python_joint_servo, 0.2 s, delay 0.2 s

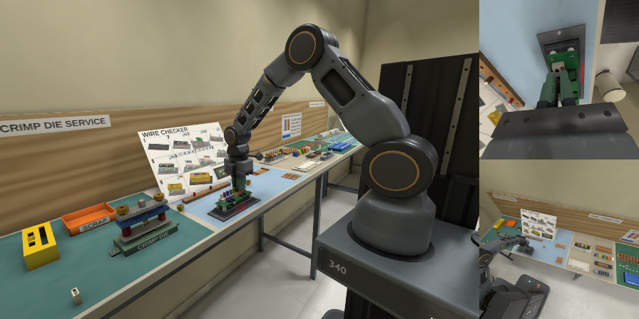R joints 85 33 104 0 43 88, 96 -457 67, 0 -1 -100, -12 99 -1, 8. Torso joints 468. Base. Camera 572 111 366, -63 -74 -26, -76 65 -3
arm.servo_j([1.490, 0.577, 1.811, -0.002, 0.744, 1.530])
arm.gripper.move(0.008)
torso.move(0.468)
base.move(0.000, 0.000, 0.000)

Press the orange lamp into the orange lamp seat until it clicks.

arm.servo_j([1.486, 0.590, 1.813, -0.017, 0.731, 1.545])
arm.gripper.move(0.023)
torso.move(0.467)
